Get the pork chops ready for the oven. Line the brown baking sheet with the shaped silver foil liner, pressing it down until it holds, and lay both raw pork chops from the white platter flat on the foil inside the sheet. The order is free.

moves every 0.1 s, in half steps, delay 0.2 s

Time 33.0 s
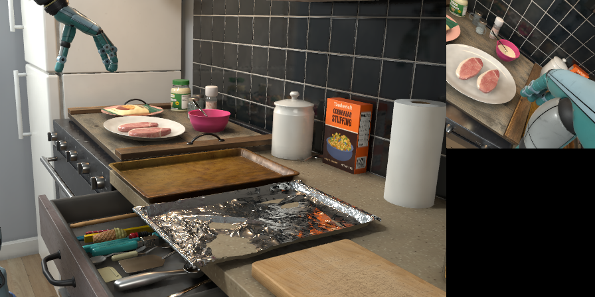C514 R409532592500600500587500549114t518487647i525624648m505625649r485625645l467623622e362497470

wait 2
Ri501500500r500488501l500497501
Ri502500500m502500500r500451492l502474508
Ri503500500r502430465l507437495
Rm502500500r503439437l509428462
Rr503471444l505453445
Rm501500500l502486454
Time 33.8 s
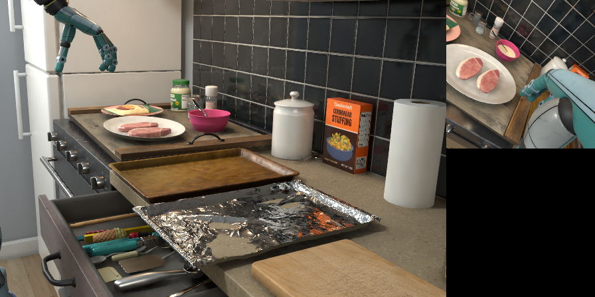C514 R409532592500600500587500549114t518487647i527624649m506625649r485577636l469594630e362497470

Rr500500491l500500480
Ri500499500r500500497l501500495
R510504489500504500500t500503501i500494501m500496500l501500498
R527508471499510502500t500507501i500491501m500493500
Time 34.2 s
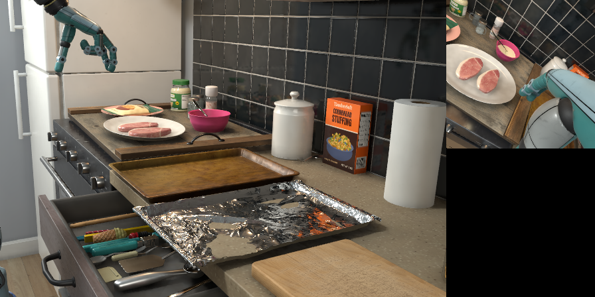C514 R409532592500600500587500549114t518487647i528624648m507625649r488548580l474546573e362497470

R553516443498520504500t500510501i500489500m500490500
R576524418497530505500t500511500i500489500m500489500
R594530398497538505500t500511500i500490500m500489500
R604532387497542505500t500511500i500490500m500489500
